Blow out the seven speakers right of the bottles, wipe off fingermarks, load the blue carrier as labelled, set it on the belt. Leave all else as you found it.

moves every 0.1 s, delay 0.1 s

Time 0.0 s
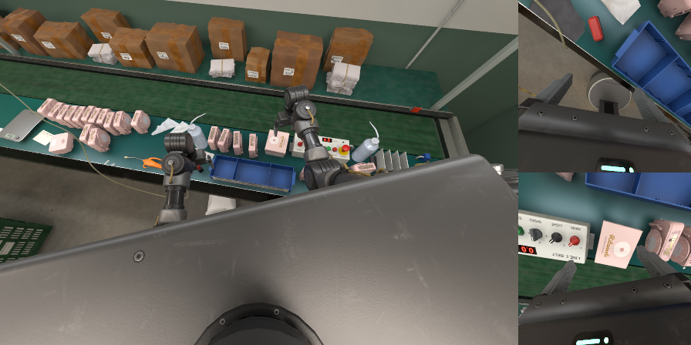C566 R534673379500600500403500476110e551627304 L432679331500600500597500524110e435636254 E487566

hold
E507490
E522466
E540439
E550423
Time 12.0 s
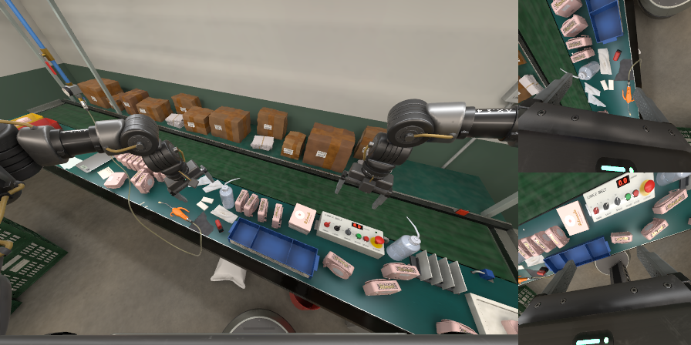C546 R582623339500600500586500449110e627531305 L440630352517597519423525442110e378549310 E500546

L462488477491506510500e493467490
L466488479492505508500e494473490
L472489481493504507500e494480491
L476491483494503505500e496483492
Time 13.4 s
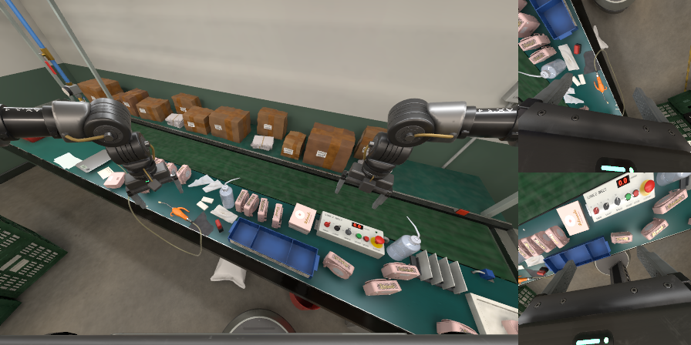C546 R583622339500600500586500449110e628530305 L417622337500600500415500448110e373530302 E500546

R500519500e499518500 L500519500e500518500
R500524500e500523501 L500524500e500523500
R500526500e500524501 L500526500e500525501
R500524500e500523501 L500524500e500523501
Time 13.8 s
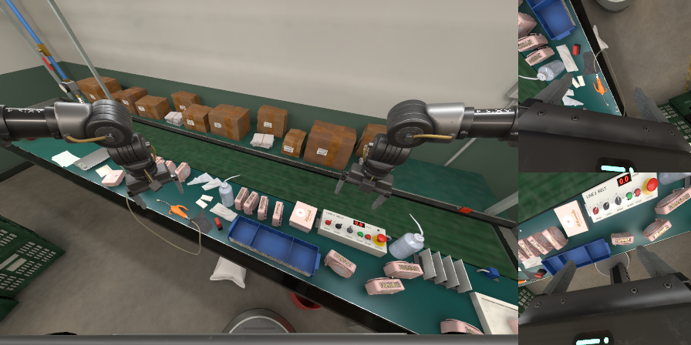C546 R582623339500600500586500449110e627530305 L418623337500600500415500448110e373530302 E500546

R500520499e500521500 L500520500e500520500
R500519499e500520500 L500519499e500520500
R500520499e500520500 L500519499e500520500
R500519500e499519500 L500519499e500519500
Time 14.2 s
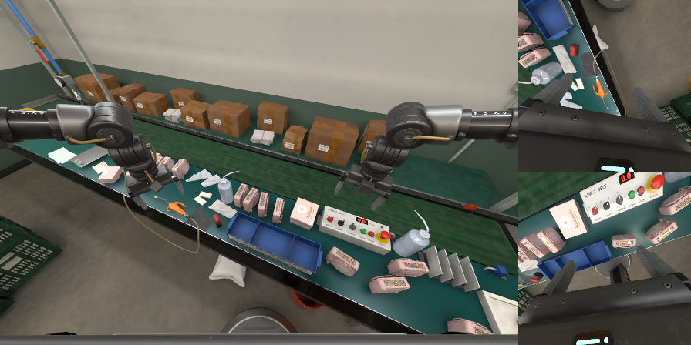C546 R582624339500600500586500449110e627531305 L417624337500600500415500448110e373531303 E500546

R500520500e499520500 L500520500e500519500
R500520500e500521500 L500521500e500521500
R500520500e500521500 L500520500e500521500
R500519500e500520500 L500519500e500520500
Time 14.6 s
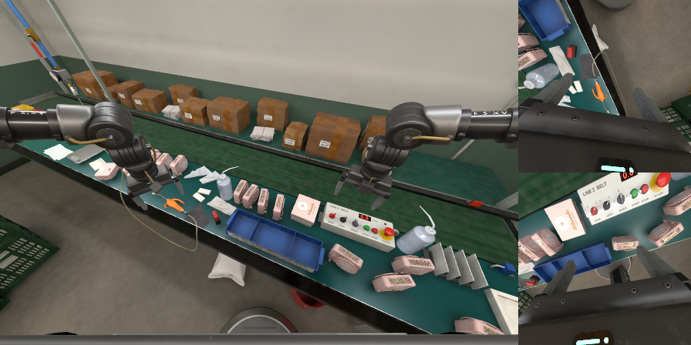C546 R582624339500600500586500449110e627531305 L418624337500600500415500448110e373531303 E500546

R500518500e500519500 L500518500e500519500
R500519500e500519500 L500519500e500519500
R500519500e500519500 L500519500e500519500
R500517500e500518500 L500517500e500518499
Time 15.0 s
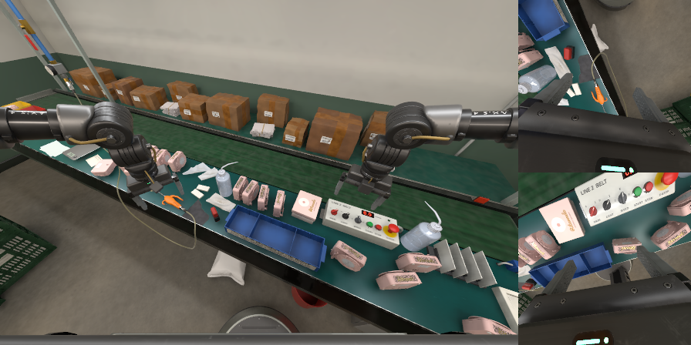C546 R582624339500600500586500449110e627531305 L418624337500600500415500448110e373531303 E500546

R500511499e500514499 L500511500e500514498
R500505499
hold
hold
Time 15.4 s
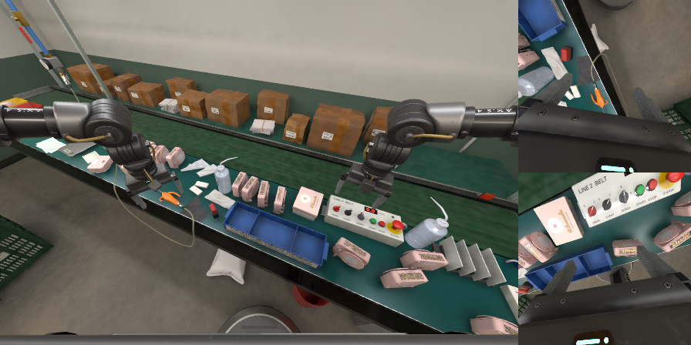C546 R582622338500600500586500449110e627530304 L418622337500600500415500448110e373530302 E500546

hold
L500501500
hold
B500500497
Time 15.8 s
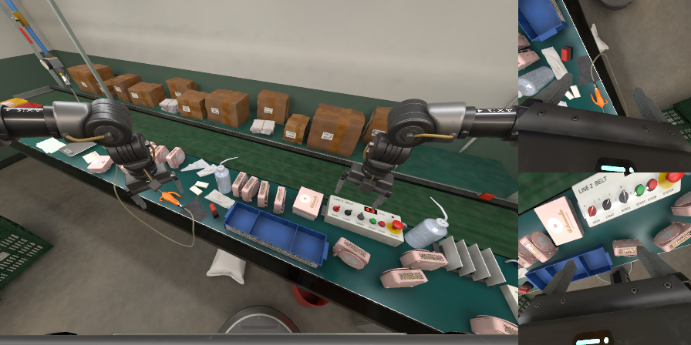C546 R582623339500600500586500449110e627530305 L417622337500600500415500448110e373530302 E500546

B500500489
B500500477
R502500500 B500500466
L502500501 B500500455
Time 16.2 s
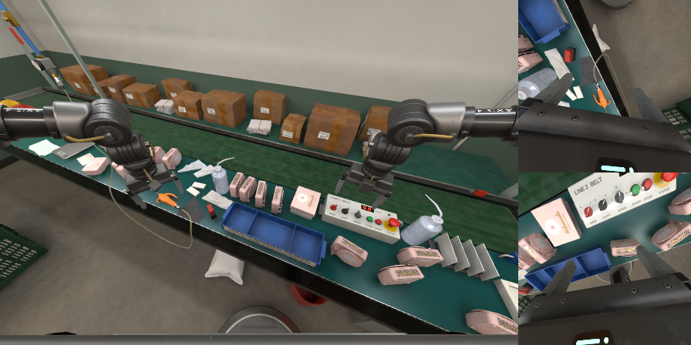C546 R583622339500600500586500449110e628530305 L418623337500600500415500448110e374530302 E500546

R503501499 B500500446
L502500500 B500500438
B500500432
L501499500 B500500427
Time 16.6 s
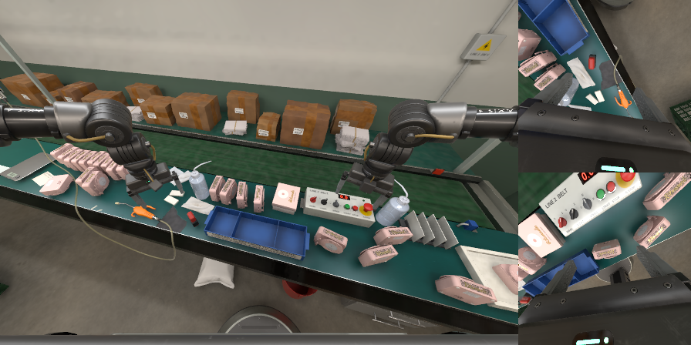C546 R583623338500600500586500449110e628530304 L418623337500600500415500448110e374530302 E500546

B500500423
B500500421
B500500419
B500500420
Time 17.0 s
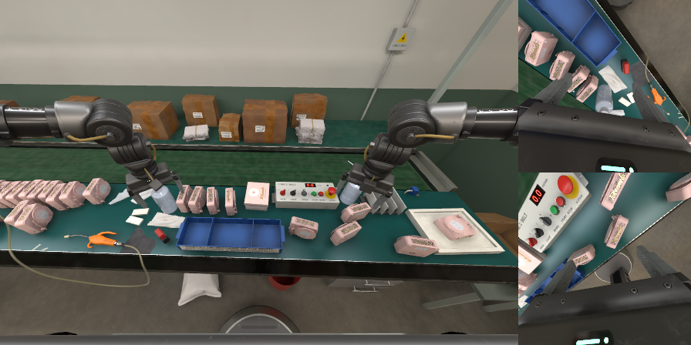C546 R583623338500600500586500449110e628530304 L418623337500600500415500448110e374530302 E500546

L500500499 B500500424
B500500429
B500500434
B500500442
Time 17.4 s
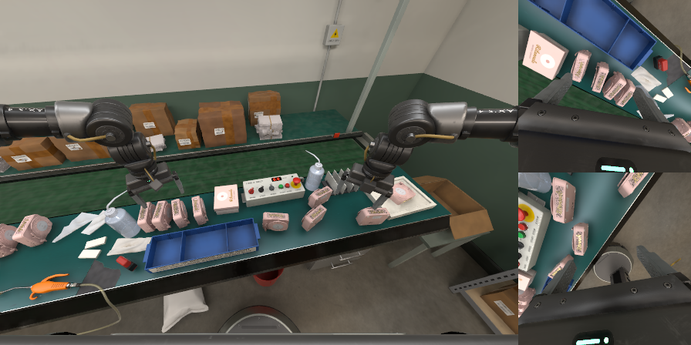C546 R583623338499600500586500449110e628530304 L418623337500600500415500448110e374530302 E500546

B500500450
L499500499 B500500460
R499499500 B500500471
R498499500 B500500481
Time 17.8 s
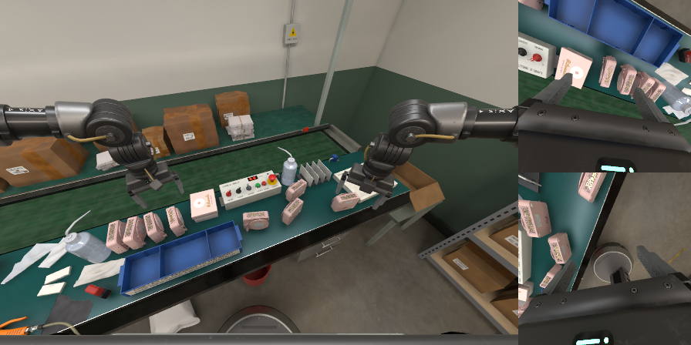C546 R583623338499600500586501449110e627530304 L418623337500600500415500448110e373530302 E500546

L498500500
R498500501 L498500499
hold
hold
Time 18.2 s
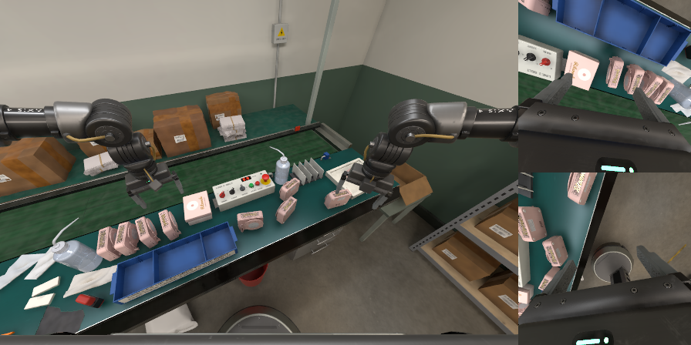C546 R583623339500600500586500449110e627530305 L418622337500600500415500448110e373530302 E500546

L500500500
hold
hold
hold
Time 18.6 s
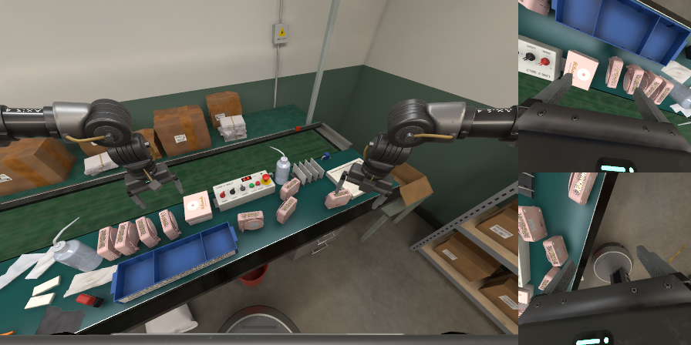C546 R582623339500600500586500449110e627530305 L417623337500600500415500448110e373530302 E500546

L504502500500498500460
L510505501500495500460
L520509502500491500460
L529513503500488500460
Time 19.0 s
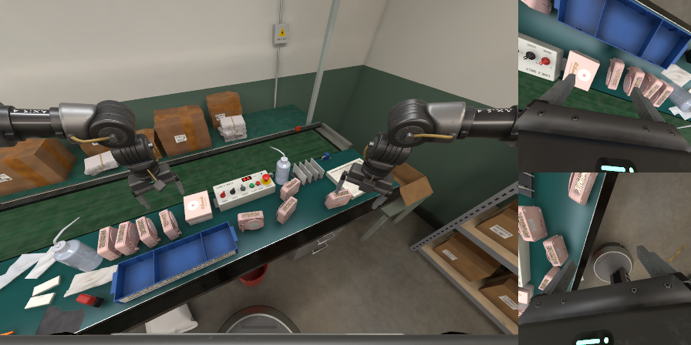C546 R583623339500600500586500449110e628530305 L420624337500600500417500444093e375531304 E500546

L536516503500484500470
L539518503500482500500
L541518503500481500500
L541519504500482500500e536513523
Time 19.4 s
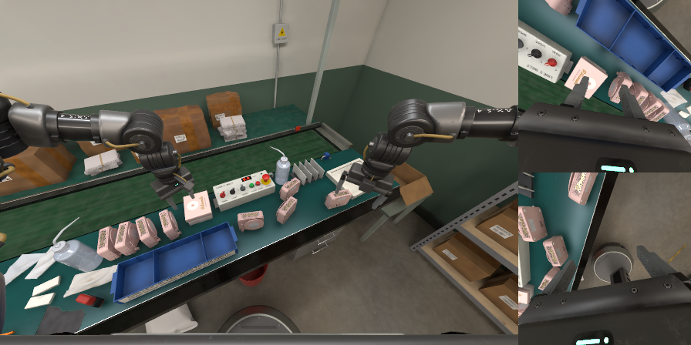C546 R582623339500600500586500449110e627530305 L434630339500600500432500427056e384535312 E500546

L542519504500481500500e535513521
L541519504500481499500e534514518
L542519504500481499500e537517517
L541518504500481500500
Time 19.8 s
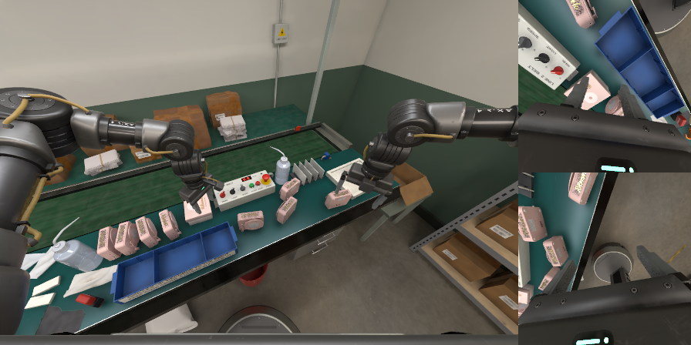C546 R582623339500600500586500449110e627530305 L451638341500600500454500411056e399541321 E500546

L541518503500482500500
L541519503501482500500
L541519503501481500500
L540518504500481500500
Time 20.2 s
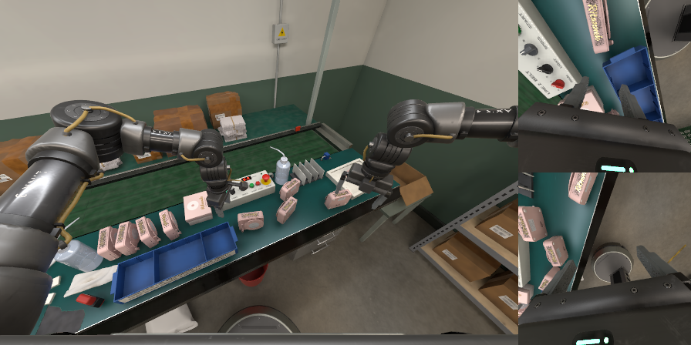C546 R582623339500600500586500449110e627530305 L468646342500600500479500402056e414549327 E500546

L540518504500481500500
L539518504500482500500
L533516502501483499500
L524511502501486499500
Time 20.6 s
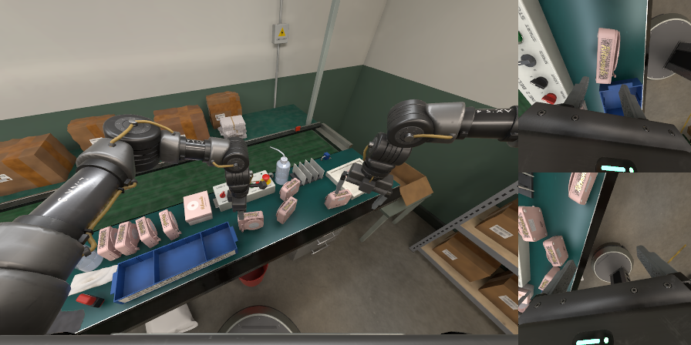C546 R582623339500600500586500449110e627530305 L484654344500600499505499400056e431557329 E500546

L517509502500491500500
L512508501
L507505500
hold
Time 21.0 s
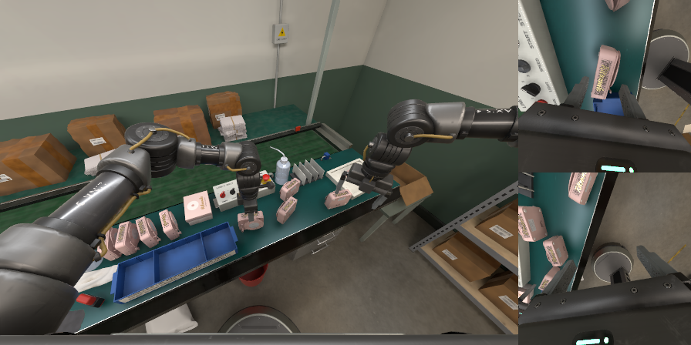C546 R582623339500600500586500449110e627530305 L491658345500600499516499401056e439562329 E500546

hold
hold
hold
hold
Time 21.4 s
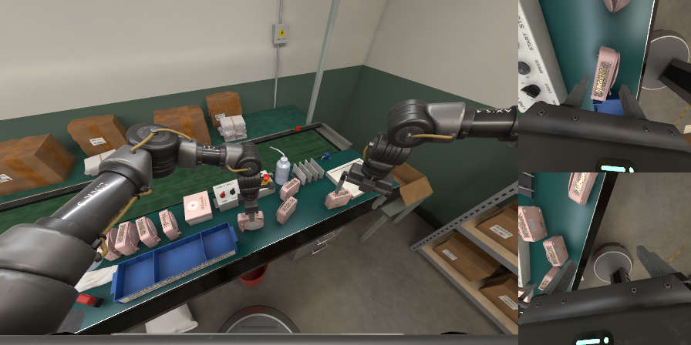C546 R582623339500600500586500449110e627530305 L491658345500600499516500401056e439562329 E500546

L501505500
L501511500e503504499
L500517499
L500519500
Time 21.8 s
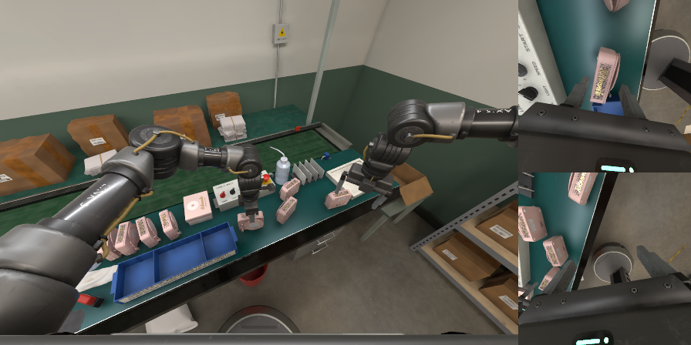C546 R582623339500600500586500449110e627530305 L492661345500600499516499401056e440563328 E500546

L500519499
L500515500
L500508500
hold
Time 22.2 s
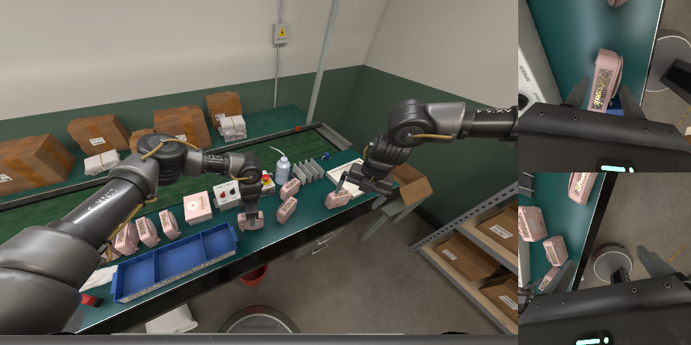C546 R582623339500600500586500449110e627530305 L492668344500600499516499401056e441568328 E500546

hold
L500500499501500500494
hold
hold
hold
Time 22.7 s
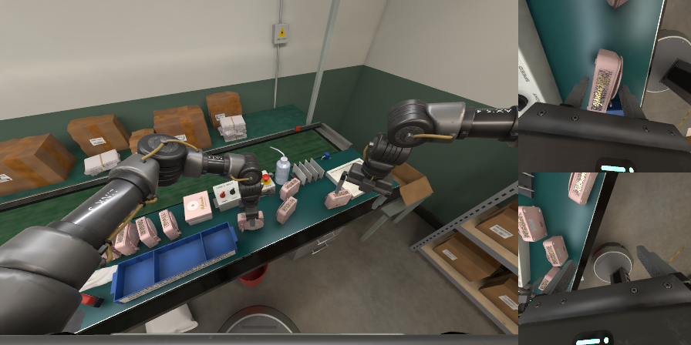C546 R582623339500600500586500449110e627530305 L492668344500600500516500401055e441569328 E500546

L500500500500500500494
hold
L500500500500500500494
hold
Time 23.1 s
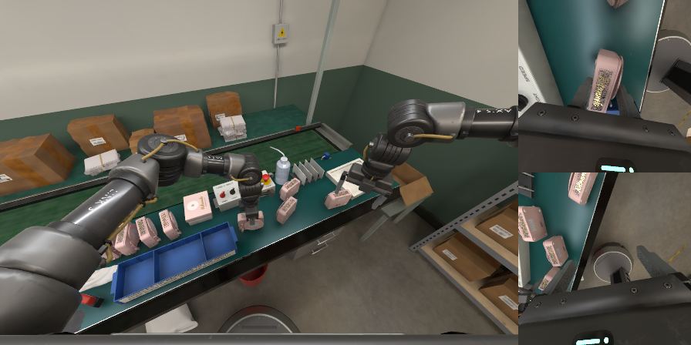C546 R582623339500600500586500449110e627530305 L492668344500600500516500401044e441569328 E500546

L500500500500500500494
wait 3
R496503502500500500460 L500494500
R490506504500501500460 L500487500
R480512507500502500460 L499474500
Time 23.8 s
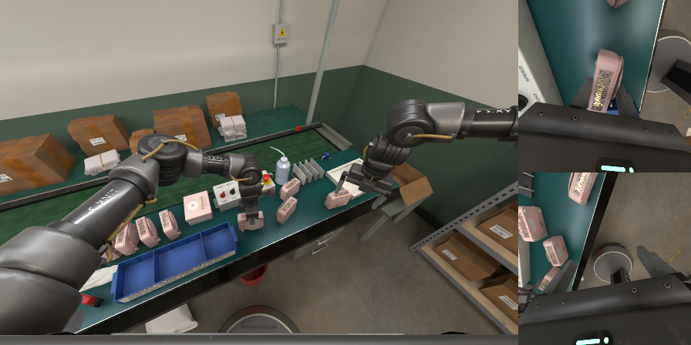C546 R582623339500600500586500449107e627531305 L492667344500600500516500401041e441568328 E500546

R472518511500503500463 L499462500
R464523514500503500500 L498453500e493466504
R460526516500503500500 L495450500e492455503
R458528516500504500500 L484456500e483456501
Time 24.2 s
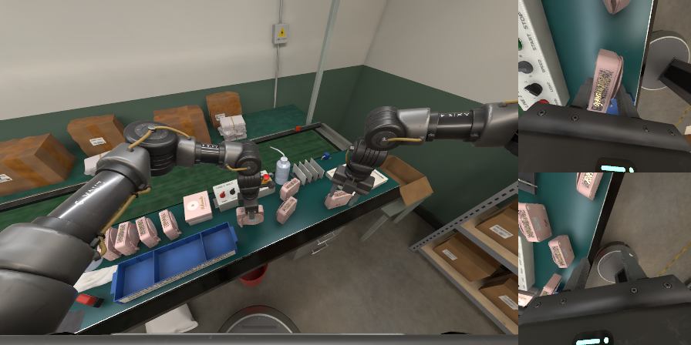C546 R572630343500600500584500446056e618535313 L491653344500600501516501401041e438559329 E500546

R458528516500504500500 L472465500
R457527517501504500500 L459479499
R456527518501504500500 L450488499
R457528517501504500500 L450495500
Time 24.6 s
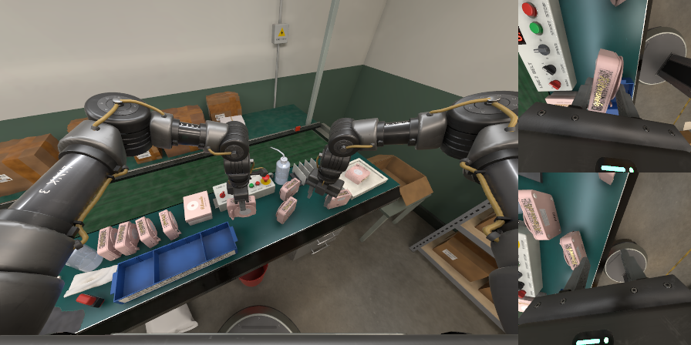C546 R554641350500600499581500442056e601543323 L481639344500600501516501401041e428545329 E500546

R458528517500504500500 L456496500
R463525515500504500500 L469497500e471493493
R468522513501503500500e461517508 L481497499
R478517509501502500500 L492498499
